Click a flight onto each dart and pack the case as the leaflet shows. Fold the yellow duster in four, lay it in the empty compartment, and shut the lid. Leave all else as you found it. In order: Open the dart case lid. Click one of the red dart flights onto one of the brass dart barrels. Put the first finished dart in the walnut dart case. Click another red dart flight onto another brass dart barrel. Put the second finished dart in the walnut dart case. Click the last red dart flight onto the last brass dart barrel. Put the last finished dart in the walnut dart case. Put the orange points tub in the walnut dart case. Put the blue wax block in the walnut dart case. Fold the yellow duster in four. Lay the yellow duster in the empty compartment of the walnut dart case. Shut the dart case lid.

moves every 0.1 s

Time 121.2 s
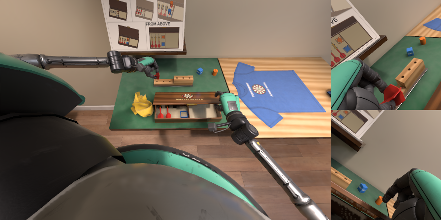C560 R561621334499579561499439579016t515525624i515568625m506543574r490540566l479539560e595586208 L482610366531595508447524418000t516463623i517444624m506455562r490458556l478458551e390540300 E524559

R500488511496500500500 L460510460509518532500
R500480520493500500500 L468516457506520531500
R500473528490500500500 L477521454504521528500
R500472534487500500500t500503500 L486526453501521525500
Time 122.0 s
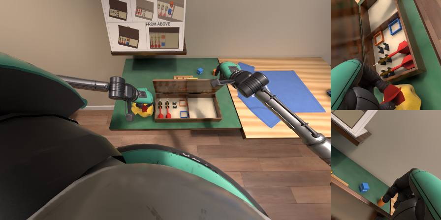C560 R561605356500594535499465594014t515527624i515568625m506543574r490540566l479539560e603571241 L472630329474595518408481467000t516463623i517444624m506455562r490458556l478458551e387538296 E524559

R500496507 L547517482501516502500
Rt499500500 L555511492502514500500e534534528
L558509496502513499500t504476490r500499499
Rt500499500 L556508500502511500500
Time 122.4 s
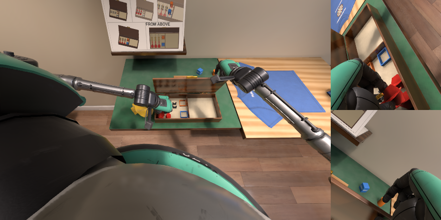C560 R561605357500594534499466594014t515527624i515568625m506543574r490540566l479539560e602570243 L495635326478594525403481486000t516463623i517444624m506455562r490457556l478458551e401553308 E524559

L551510503502509501500
L542509505502509503500
L530507505502509505500
L518504505502507505500
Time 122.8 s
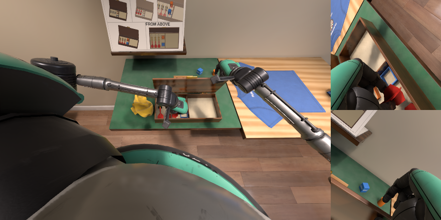C560 R561605357500594534499466594015t515526625i515568625m506543574r490540566l479539560e602570243 L510639328476593530403476497000t516463623i517444624m506455562r490457556l478458551e418562315 E524559

hold
hold
L499499500
hold
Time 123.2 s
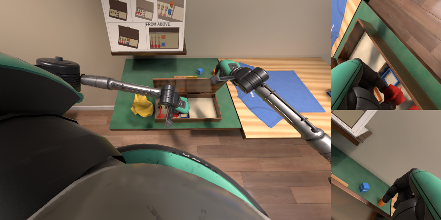C560 R561605357500594534499466594016t515526625i515568625m506543574r490540566l479539560e602570243 L512639329475592531403474500000t516463623i517444624m506455562r490457556l478458551e420563316 E524559

hold
L501508504500497500500
L501515507501494501500t505476490
L501518507501495501500
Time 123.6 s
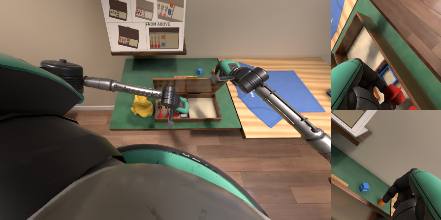C560 R561605357500594534499466594016t515526625i515568625m506543574r490540566l479539560e602570243 L512642330473591530404474495000t516463623i517444624m506455562r490457556l478458551e422565316 E524559

L501518504501497500500
L500517502
L500514500e504503500
L500508500
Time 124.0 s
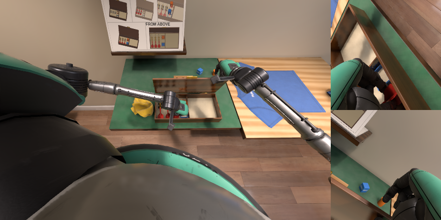C560 R561605357500594534499466594016t515526625i515568625m506543574r490540566l479539560e602570243 L512650332472591530404473493000t517463623i517444624m506455562r490457556l478458551e424567315 E524559

hold
hold
hold
R500499511496500500500t500495500i500505500 L500500500t502487496i501512496
R500499523491500500500t500489500i500511500 Lt501500500i500501500
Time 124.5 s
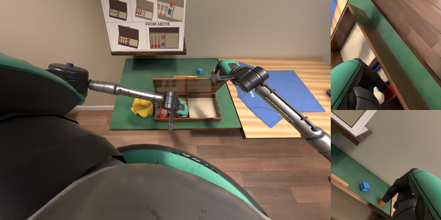C560 R561605359500595532499468595018t515524625i515569625m506543574r490540566l479539560e601569246 L512650332473591531404474493000t517463623i517444624m506455562r490457556l478458551e424567315 E524559

R499498531488500500500t500484500i500514500 L500501501t500501500i500499500
R499499533488500500500t501486499 Lt500501500i500499500
R499498534488500500500t501490499 L500500501t500501499i500499499
R500495531489500499500t500494499 Lt500502500i500498500
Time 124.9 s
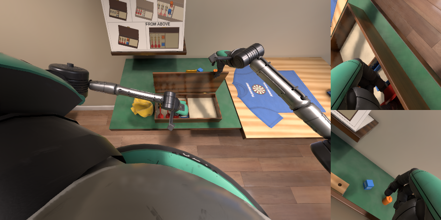C560 R560604372500599515499485599042t515507624i515583625m506543574r490540566l479539560e593563262 L512650332472591531404473493003t517466623i517442625m506455562r490457556l478458551e424567315 E524559

R500483520493500499500t500498500 L500500500t499509500i499491500m500501504r500501504l501502502
R501473508497501500500t500504501 Lt499510501i499491501l501502503
R508472496500503501500t500506501 L501500500t499507501i499493501m500502507r500502507l500502505
R516479486501505501500 Lt499503501i499497501m500501507l500501504
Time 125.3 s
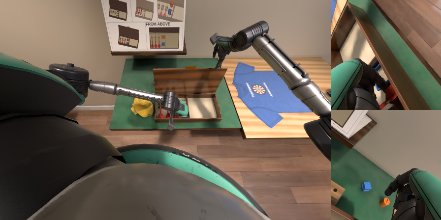C560 R561595376499600508500492600040t515508624i515583625m506543574r490540566l479539560e590556268 L512651332473591531404474493015t516475624i516433625m506456567r490459560l478461554e425567315 E524559

R528496474502509502500e528505474 L501499503i499498500m500500506r500500503
R536511465503513504500e533512461 L501499506r500500502l501500502
R541518460503514505500e532515454 L501499507m500500502r500500502
R541518460503514505500e528512453 L502497507l500500502
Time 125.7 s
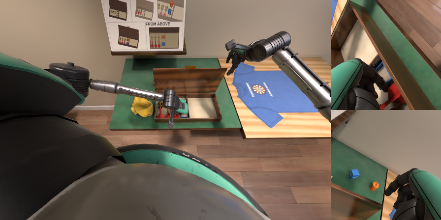C560 R575597363497599512517488598038t515510625i515583625m506543574r490540566l479539560e602560254 L512650334473591530404474493017t515476625i515431625m506457573r490459564l479461558e425567316 E524559

R541519460503514504500e524509453 L502493506m500500501r500500502
R541519460503514504500e520506452 L503488504
R541520460503514504500e517502453 L504484502
R541520461502513504500e515498454 L504481501500499500500
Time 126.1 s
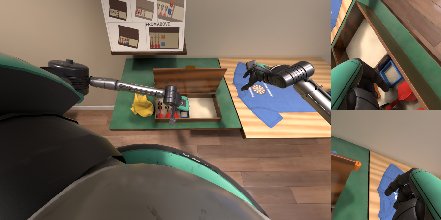C560 R593605346494598519538485591038t515510625i515583625m506543574r490540566l479539560e611563233 L514646336473591531404474492017t515476625i515431625m506457574r490459566l478461559e425565317 E524559

R541520461502512504500e513495456 L499480503499497499500
R541520461502512504500e511491458 L492480506498495497500
R540520461502512504500 L483478510497492495500
R540520462502511503500 L476477513496490494500
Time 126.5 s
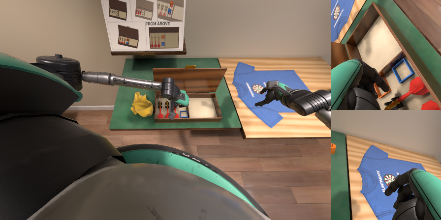C560 R611614330492597523555485582038t515510625i515583625m506543574r490540566l479539560e616559215 L511637339474593526404478486017t515476625i515431625m506457574r490459566l478461559e419561317 E524559

R540520462502510503500 L473477515495489493500
R541520462502509503500 L473477515495488492500
R541520461502508502500 L473476515495488493500
R541520461501507502500 L472476515495488493500
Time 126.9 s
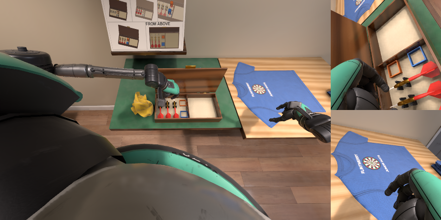C560 R628622313492596528566484573038t515510625i515583625m506543574r490540566l479539560e618552201 L500627344481597516405487471017t515476625i515431625m506457574r490459566l478461559e407553313 E524559

R541520461501506502500 L472476516496488493500
R541519462501504501500 L473477515496488493500
R541519462500502500500 L473477515495488493500
R541519462 L474478514495489493500
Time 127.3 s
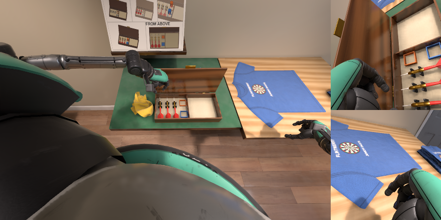C560 R646630297492595529571484569038t515510625i515583625m506543574r490540566l479539560e618545194 L488617351490599507411495454017t515476625i515431625m506457574r490459566l478461559e396544306 E524559

R539518464 L477480513496490494500
R535516467 L480483511497491495500
R527512474 L483486509497493496500
R520508482500501500500 L487489507498495496500
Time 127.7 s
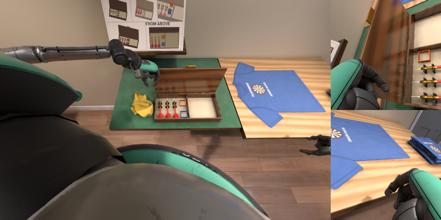C560 R661637283492595529571484569038t515510625i515583625m506543574r490540566l479539560e618543192 L479609355498600501418499443017t515476625i515431625m506457574r490459566l478461559e390538301 E524559

R511505490 L493494504499497498500
hold
L500500500
hold
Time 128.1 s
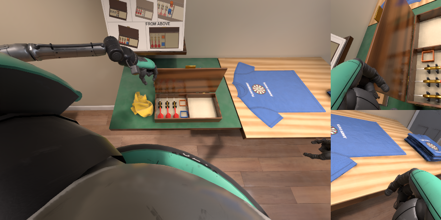C560 R664638280493595529571484568038t515510625i515583625m506543574r490540566l479539560e618544192 L478607356500600500419500441017t515476625i515431625m506457574r490459566l478461559e389536300 E524559

hold
hold
hold
R499500501
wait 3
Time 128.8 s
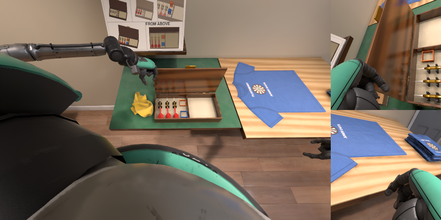C560 R663638280493595529571484568038t515510625i515583625m506543574r490540566l479539560e618544192 L478607356500600500419500441017t515476625i515431625m506457574r490459566l478461559e389536300 E524559

B500499502
B501497508
B501495517
B502492527
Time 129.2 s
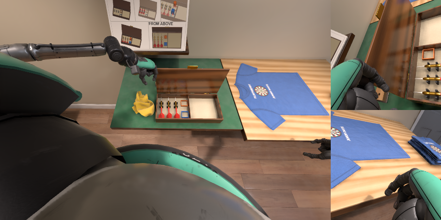C560 R664638280493595529571484568038t515510625i515583625m506543574r490540566l479539560e618544191 L478607356500600500419500441017t515476625i515431625m506457574r490459566l478461559e389536301 E524559

B503489535
B504486543
B505484551
B506482559
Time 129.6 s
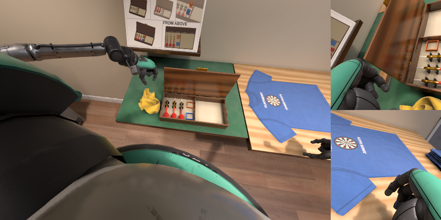C560 R663638280493595529571484568038t515510625i515583625m506543574r490540566l479539560e616544190 L478607356500600500419500441017t515476625i515431625m506457574r490459566l478461559e390536302 E524559

B506481565
B507479570
B507478575
B508477578
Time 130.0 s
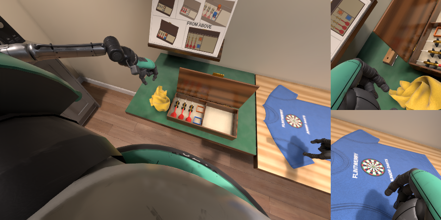C560 R663638280493595529571484568038t515510625i515583625m506543574r490540566l479539560e616544189 L478607356500600500419500441017t515476625i515431625m506457574r490459566l478461559e390536303 E524559

B508476581
B508475582
B508475583
B508475582
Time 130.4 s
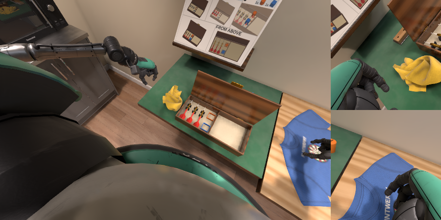C560 R663638280493595529571484568038t515510625i515583625m506543574r490540566l479539560e615544189 L478607356500600500419500441017t515476625i515431625m506457574r490459566l478461559e390536304 E524559

B508476581
B508477578
B508478574
B507479569
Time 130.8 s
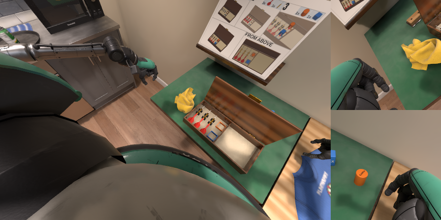C560 R663638280493595529571485568038t515510625i515583625m506543574r490540566l479539560e616544189 L478607356500600500419500441017t515476625i515431625m506457574r490459566l478461559e389536303 E524559

B506480563
B505482557
B504485550
L499500500 B504488543
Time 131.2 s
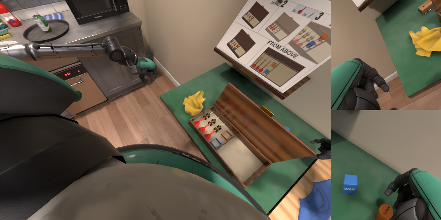C560 R663639280493595529571485568038t515510625i515583625m506543574r490540566l479539560e616544190 L478607356500600500419500441017t515476625i515431625m506457574r490459566l478461559e389536302 E524559

B503490534
B502492525
B501495516
hold
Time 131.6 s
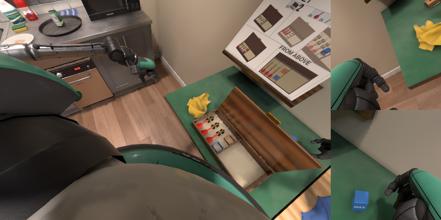C560 R663638280493595529571485568038t515510625i515583625m506543574r490540566l479539560e618544192 L478607356500600500419500441017t515476625i515431625m506457574r490459566l478461559e389536300 E524559

hold
hold
hold
hold
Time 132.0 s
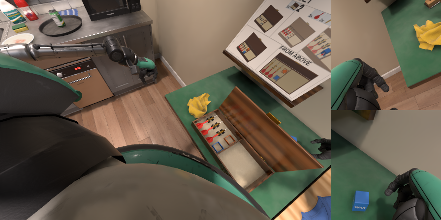C560 R664638280493595529571484568038t515510625i515583625m506543574r490540566l479539560e618544192 L478608356500600500419500441017t515476625i515431625m506457574r490459566l478461559e389536300 E524559

hold
E499500
E485500
E459500
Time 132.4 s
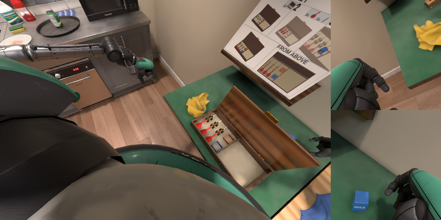C560 R662638285492595529569484570038t515510625i515583625m506543574r490540566l479539560e619544196 L474607355500600500421500439017t515476625i515431625m506457574r490459566l478461559e387536296 E522559

E425500
E394500
E371500
E360500
